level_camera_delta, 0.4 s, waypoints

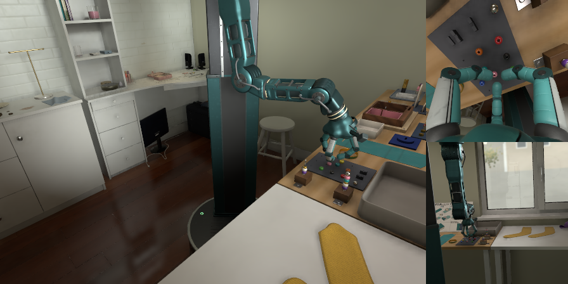R 389 455 729, -1 100 0, -97 -1 23, 18, tips 0 -17 136, 15 9 136, -15 9 136. Base. Camera 501, -2 45 89, 100 5 0

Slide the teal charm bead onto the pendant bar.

R527513514500507499501t500500500i500500500m500500500 B500500500
